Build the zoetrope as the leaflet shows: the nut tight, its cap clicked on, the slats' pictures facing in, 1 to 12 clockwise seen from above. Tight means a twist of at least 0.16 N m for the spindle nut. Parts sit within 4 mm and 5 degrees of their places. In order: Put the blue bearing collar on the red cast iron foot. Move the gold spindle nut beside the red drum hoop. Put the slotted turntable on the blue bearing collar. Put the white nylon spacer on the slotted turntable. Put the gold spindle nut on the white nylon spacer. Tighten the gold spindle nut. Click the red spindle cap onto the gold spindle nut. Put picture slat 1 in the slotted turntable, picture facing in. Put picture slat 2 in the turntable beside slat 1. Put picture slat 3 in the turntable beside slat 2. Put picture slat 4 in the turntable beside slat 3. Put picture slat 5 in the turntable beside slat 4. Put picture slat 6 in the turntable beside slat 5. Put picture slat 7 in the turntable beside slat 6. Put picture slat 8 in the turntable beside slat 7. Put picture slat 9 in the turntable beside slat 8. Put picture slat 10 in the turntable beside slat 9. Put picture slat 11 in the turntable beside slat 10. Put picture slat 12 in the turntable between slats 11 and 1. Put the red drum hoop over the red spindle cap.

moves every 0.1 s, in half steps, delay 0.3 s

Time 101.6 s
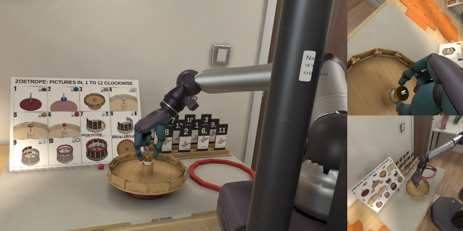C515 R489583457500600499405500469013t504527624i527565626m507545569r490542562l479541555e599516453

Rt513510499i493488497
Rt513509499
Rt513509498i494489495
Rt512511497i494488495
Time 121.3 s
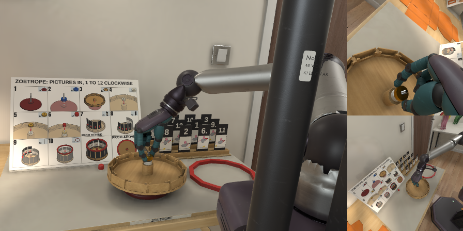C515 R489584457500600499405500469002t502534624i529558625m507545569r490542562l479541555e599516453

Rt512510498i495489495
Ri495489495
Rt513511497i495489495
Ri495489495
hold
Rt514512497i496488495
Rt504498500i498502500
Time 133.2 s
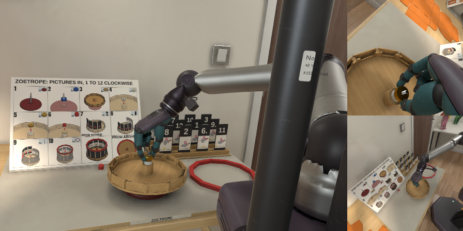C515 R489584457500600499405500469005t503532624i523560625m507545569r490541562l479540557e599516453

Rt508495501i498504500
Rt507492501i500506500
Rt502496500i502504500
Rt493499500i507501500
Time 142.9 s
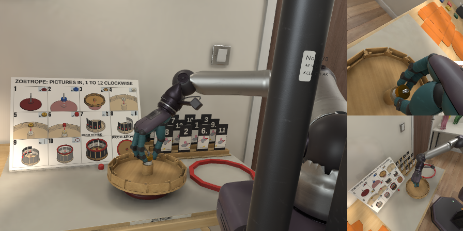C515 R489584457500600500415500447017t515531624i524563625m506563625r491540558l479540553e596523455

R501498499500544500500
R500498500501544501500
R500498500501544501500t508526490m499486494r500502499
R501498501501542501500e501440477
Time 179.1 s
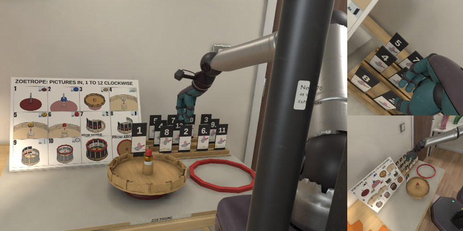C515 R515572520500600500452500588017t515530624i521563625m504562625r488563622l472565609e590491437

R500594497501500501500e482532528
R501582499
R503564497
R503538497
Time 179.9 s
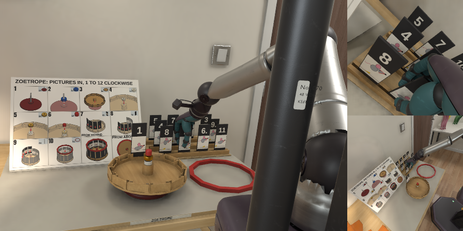C515 R515596520500600500452500588017t515530624i521563625m504562625r488563622l472565609e585498444

Ri500494500m500495500r500494500l501494500
Rt500504500i500494500m500495500r500494500l501494500
Rt500504500i500494500m500495500r500494500l500494500
Rt500504500i500494500m500495500r500495500l500495500
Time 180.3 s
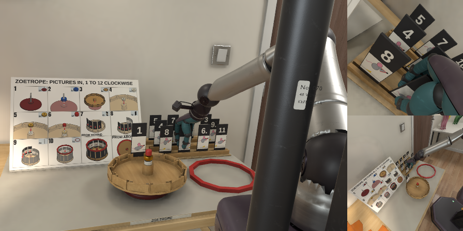C515 R515596520500600500452500588009t515534624i521559626m504558625r487558622l472560609e585498444

Rt500501500i500497500m500498500r500496499l500496500
Rt500504498i500496498m500500499r500496500l500496500
Rt500507497i500496497m501499498
Rm501499499r500498500
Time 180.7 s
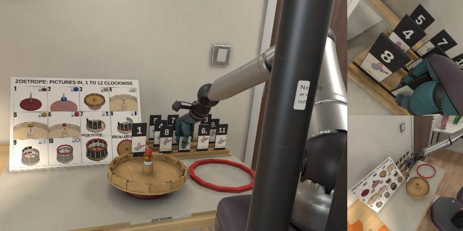C515 R515596520500600500452500588002t515537625i521554626m504553625r487552622l472554610e585498444

Rt500508498i499495499m500498500r500498499l501498500
Ri499494499
hold
hold
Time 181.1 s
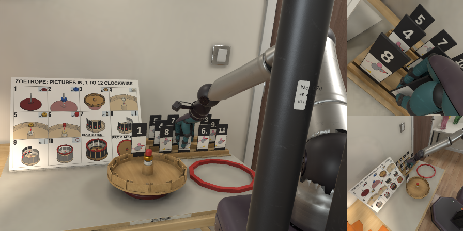C515 R515596520500600500452500588001t515538624i521554625m504552624r487549622l472550610e585498444

R501478499
R502454496
R500418489500504500500
R499398473499508501500
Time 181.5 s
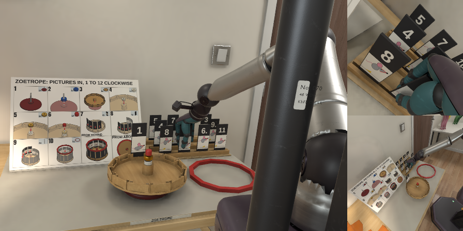C515 R515596520500600500452500588000t515537624i521553626m504552625r487549622l473549610e585498444

R496400443498516504500e503428439
R491418412497526508500e485414420
R476444388496536510500e457408411
R460462380497542511500
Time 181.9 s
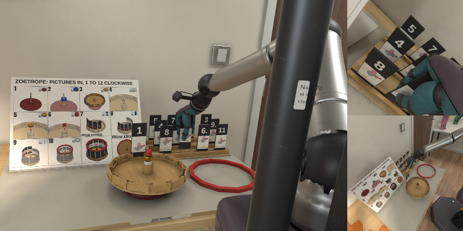C515 R515586519500600500453500588000t515537624i521553626m504552625r487549622l473549610e586493440

R436472390497544511500
R417478405498542513500
R408486422498538513500
R414496436498534510500
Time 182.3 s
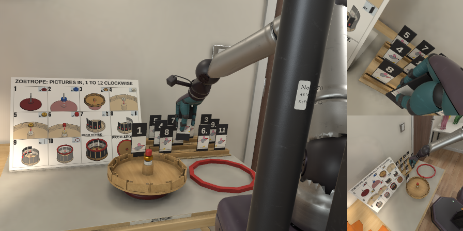C515 R511575503494600499470499595000t515537624i521553626m504552625r487549622l473549610e581478426

R433514450500522506500e448506500
R456526465500512503500
R478524480
R492514489
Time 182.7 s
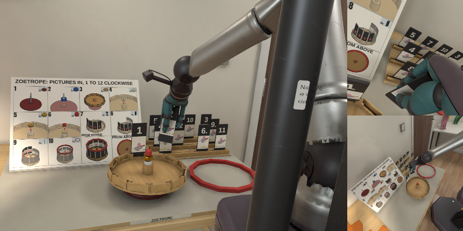C515 R497573489487599500492499600000t515537624i521553626m504552625r487549622l473549610e567472417

hold
hold
hold
hold
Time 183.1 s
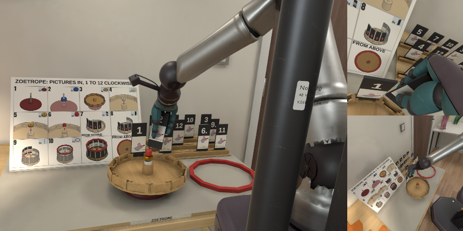C515 R491576484486599501497499600000t515537624i521553626m504552625r487549622l473549610e562473418

R503498497501500501500
R506498494501500504500t500507498m501498499
R506502494
R506506494
R503510497501500501500
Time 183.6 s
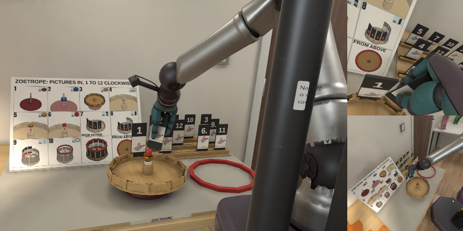C515 R491577484486599501497499600000t515537624i521553626m504552625r487549622l473549610e562473418

R502512496
R502512496
R503512497
R503510497500502500500
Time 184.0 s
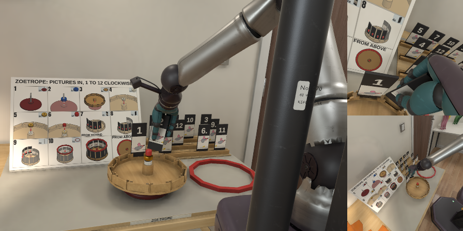C515 R491578484485599501497498600000t515537624i521553626m505552625r487549622l473549610e562473418

R506508497
R509506497500504500500
R511504497500504500500
R510502496501506499500
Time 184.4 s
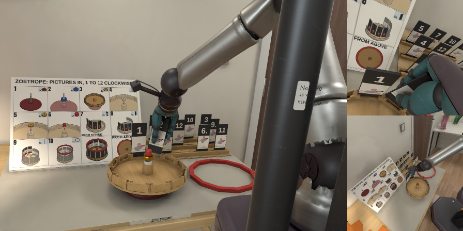C515 R491580483485599502498498600000t515537624i521553626m505552625r487549622l473549610e561474419

R509502495502506496500
R503504494503504492500
R499508496500502489500
R497510497502502487500
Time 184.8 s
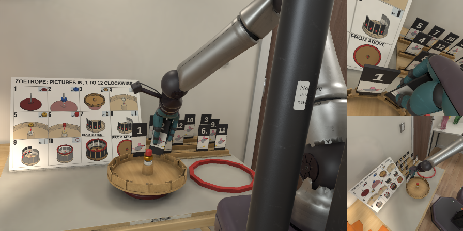C515 R493581483485599502500498600000t515537624i521553626m505552625r487549622l473549610e561474419

R497512497502502487500
R496512496502500487500
R494512497500500489500
R496512498500500489500
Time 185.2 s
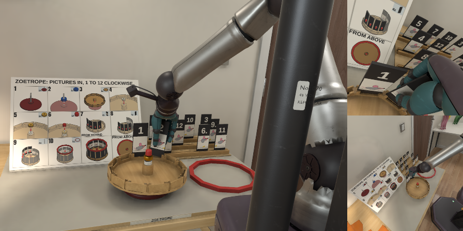C515 R493583483491600503502497600000t515537624i521553626m505552625r487549622l473549610e558475419

R496512498500500492500
R499508499500500494500
hold
hold
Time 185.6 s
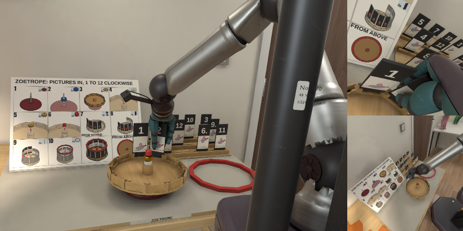C515 R492585483498600504502496600000t515537624i521553626m505552625r487549622l473549610e555477421

hold
R496498498500494500500
R489498497500486500500
R479498498500476500500
R473498498500468500500
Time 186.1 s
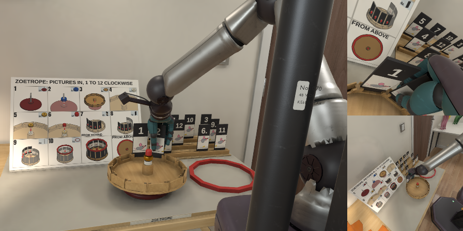C515 R492586483500600503502497600000t515537624i521553626m505552625r487549622l473549610e554478422

R468498495501462501500
R466498494501460501500
R466498491500460500500
R466498491500460500500e514510517
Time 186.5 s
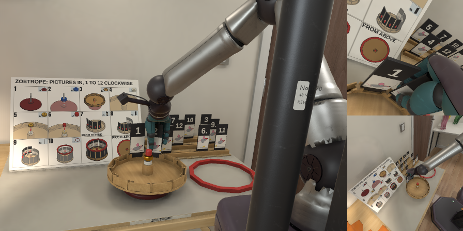C515 R489586483500600503491497599000t515537624i521553626m505552625r487549622l473549610e554478423

R466500488500460500500e515510519
R469500488500460500500
R475498488500466500500
R480498488501474501500
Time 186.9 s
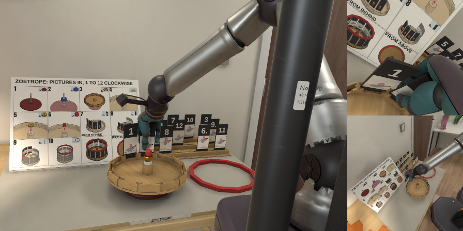C515 R483586482499600503468497595000t515537624i521553626m505552625r487549622l473549610e556479424

R489498491
R494498494500492503500
hold
hold
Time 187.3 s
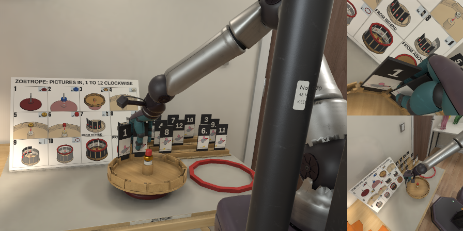C515 R477586480499600503449496586000t515537624i521553626m505552625r487549622l473549610e558480427

hold
hold
Rt500503499i500497499m500499499
Rt500501500i500500501m500499500r500499500
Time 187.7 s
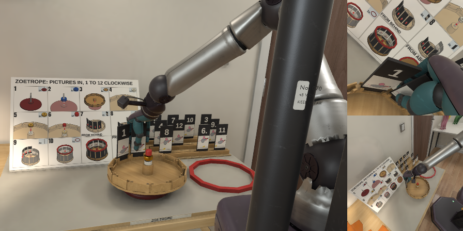C515 R477586480498600503447496584000t515537624i521553626m505552625r487549622l473549610e558480427

Rt500498500i500502500m500502500r500502500l500502500
Rt500496500i500504500m500505500r500505500l500504500
Rt500492499i500511499m500511500r499515501l500513500
Ri500509499r500513500l499513500
Rt500498500i500506499l500509500
Ri500501500l500506500
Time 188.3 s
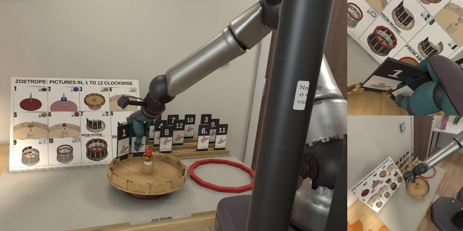C515 R477586480498600503447496585006t515534624i521556626m505555625r487552622l473551610e559480427

hold
Ri500499500
hold
Rm499500500
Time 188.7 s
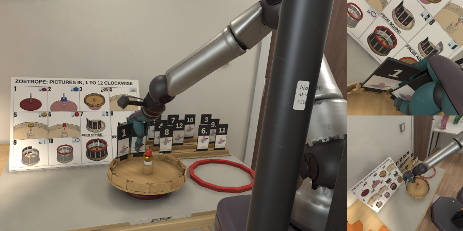C515 R477586480498600503447496585018t515530624i521564625m505563625r487563622l473564610e558480427

hold
hold
R503478497
R503452497
R503414497
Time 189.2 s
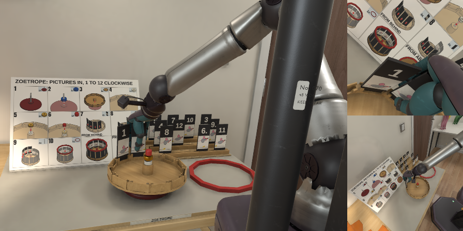C515 R477586480498600503447496585017t515531624i521563625m504563625r487563622l473565610e559480427

R501388499e544474474
R503370500e549474473
R508366506499500499500e549478476
R525378529e548486484
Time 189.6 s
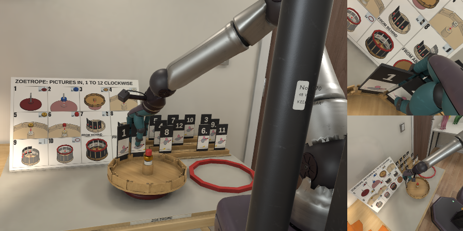C515 R477580480498600503447496585017t515531624i521563625m504563625r487563622l473565610e561478425

R543404553e548496498
R563446581500502500500e548512518
R574484598
R581510605
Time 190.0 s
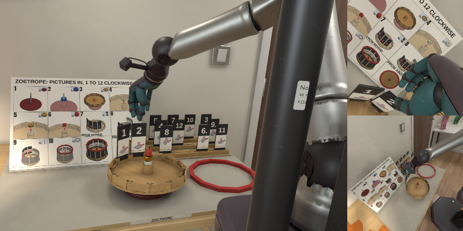C515 R478559481498600503447496585017t515531624i521563625m504563625r487563622l473565610e569474420

R582522609500502500500
R584526608
R584528608500504500500
R584530608
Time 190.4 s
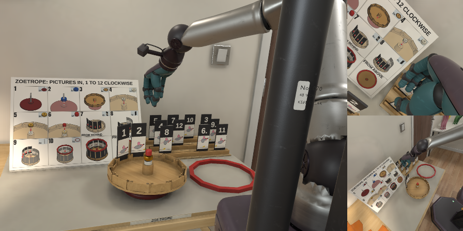C515 R488553496498600503448496585017t515531624i521563625m504563625r487563622l473565610e577477425

R584530608e536562555
R584530608501502499500e536568555
R584528608503504500500e530570554
R582528609
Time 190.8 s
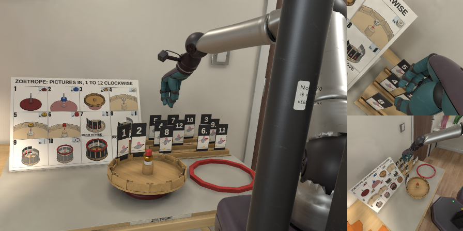C515 R502558515498600503449497586017t515531624i521563625m504563625r487563622l473565610e583485433

R581528608
R583530607500502500500
R584528608
R581528608500504500500
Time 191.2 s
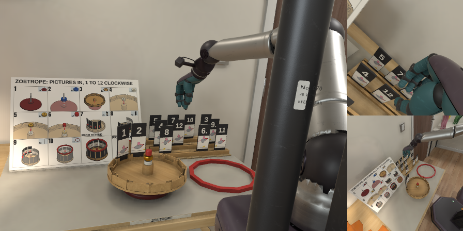C515 R517563535499600503450496587017t515531624i521563625m504563625r487563622l473565610e589499444

R578526605
R566524586
R554518565
R533512538
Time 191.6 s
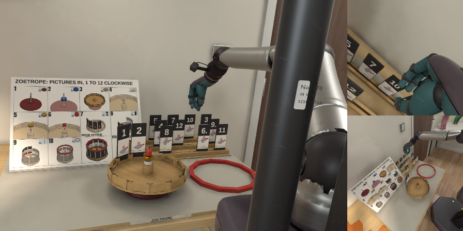C515 R529567552499600503451497587017t515531624i521563625m504563625r487563622l473565610e588510450

hold
hold
hold
hold
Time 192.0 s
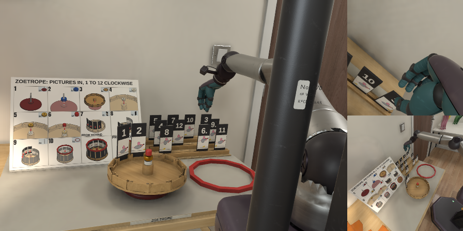C515 R538571564499600503452497588017t515531624i521563625m504563625r487563622l473565610e582522456

R500514500
R500532500503500500500
R500560500
R501580499
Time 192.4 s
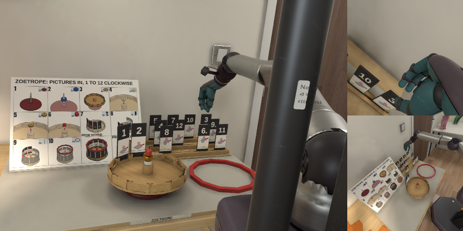C515 R539571565499600503452497588017t515531624i521563625m504563625r487563622l473565610e582523456

R501592499e510544510
R501592499e508550511
R501582499500500500500
R503564497
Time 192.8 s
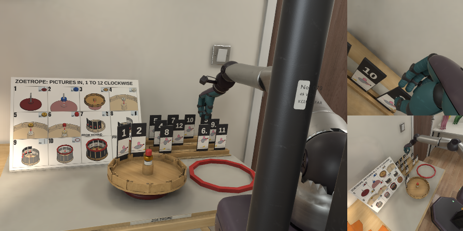C515 R538581566499600504452496588017t515531624i521563625m504563625r487563622l473565610e583526456

R500538497
R502518496
R500504497
Rt500505500i500496500m500495500r500495500l500494500
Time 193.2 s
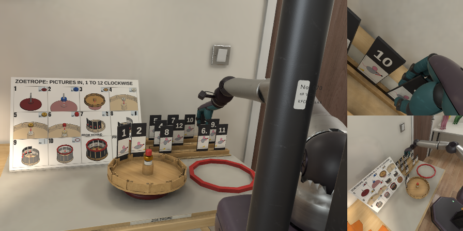C515 R538595566499600504452496588017t515531624i521563625m504563625r487563622l473565610e584533458

hold
Rt500505500i500495500m500495500r501495500l500494499
Rt500504500i500495500m500495500r501494500l500494499
Rt500504500i500495500m500495500r500495500l500494500
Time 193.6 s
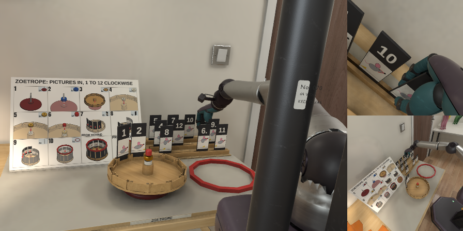C515 R538596566499600504452496588013t515533624i521561625m504561625r487561622l472562610e585534458

Rt500504500i500495500m500495500r500495500
Ri500495500m500495500r500496500l500497500
Rt500504499i500498499m501500500r500496500l500497500
Rt500508497i500497498m501500499
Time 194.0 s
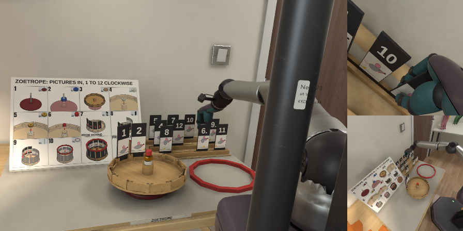C515 R538596566499600504452496588002t515538625i521555626m504554625r487554622l472554609e584534458

hold
Rt500509497i500494498m500497499r500498499l501497500
hold
hold
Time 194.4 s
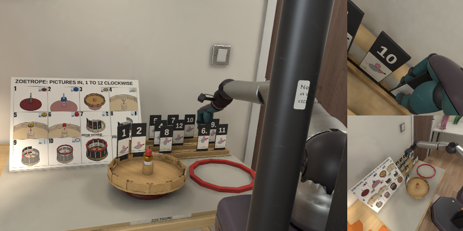C515 R538596566499600504452496588001t515539624i521555625m504554625r487551622l472552609e584534458

hold
R501476499
R501448499
R501410499
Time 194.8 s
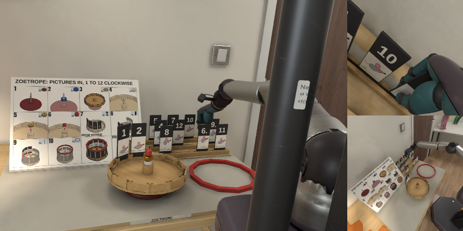C515 R538596566499600504452496588000t515539624i522555626m504553625r487550622l473549609e584534458

R500382494
R496366487500502500500
R488364473499504501500
R470384446497508503500e519416468
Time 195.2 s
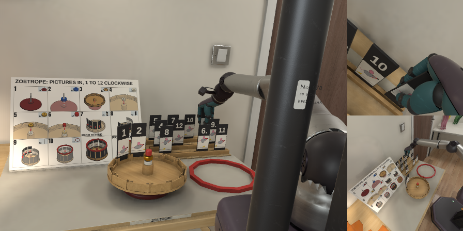C515 R538585566499600504452496588000t515539624i522555626m504553625r487550622l473549609e584528457

R455414416497514503500
R443450391497518503500
R436476378497520506500
R434494373497520506500
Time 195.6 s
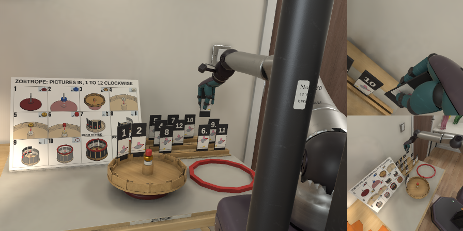C515 R534565559498600503456496590000t515539624i522555626m504553625r487550622l473549609e586514452

R432500371496522507500e489404436
R432502371496522507500
R432502371496522507500
R432502371497522506500
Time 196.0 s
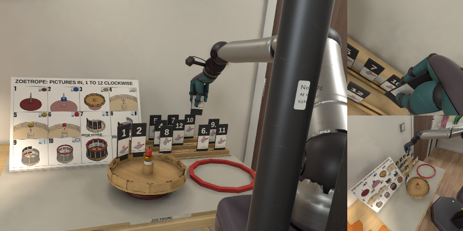C515 R524562541496600503465496594000t515539624i522555626m504553625r487550622l473549609e588499444

R432500371497522506500
R434498373497522506500e446438432
R434500373497522506500
R434504373497520506500
